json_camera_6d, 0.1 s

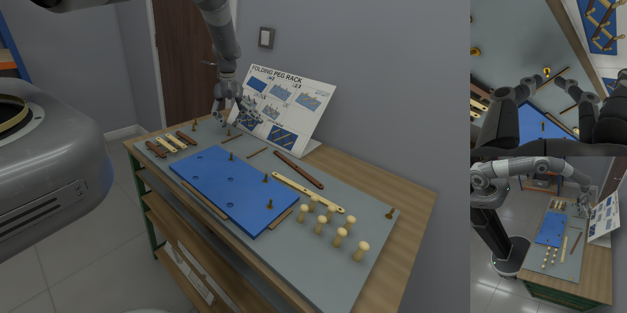R -23 -145 946, 2 83 56, 100 -7 6, 22, tips 0 -24 176, 30 124 157, 0 21 178, -30 125 157. Base. Camera 493, 6 -83 -56
{"arm": {"position": [-0.023, -0.145, 0.946], "rotation": [-0.089, -0.560, 0.824, 0.996, -0.066, 0.063], "gripper": 0.022, "thumb": [0.000, -0.024, 0.176], "index": [0.030, 0.124, 0.157], "middle": [0.000, 0.021, 0.178], "ring": [-0.030, 0.125, 0.157]}, "base": [0.000, 0.000, 0.000]}

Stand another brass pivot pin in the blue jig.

{"arm": {"position": [-0.024, -0.134, 0.953], "rotation": [-0.090, -0.560, 0.824, 0.996, -0.066, 0.064], "gripper": 0.022, "thumb": [0.000, -0.024, 0.176], "index": [0.030, 0.124, 0.157], "middle": [0.000, 0.021, 0.178], "ring": [-0.030, 0.124, 0.157]}, "base": [0.000, 0.000, -0.001]}
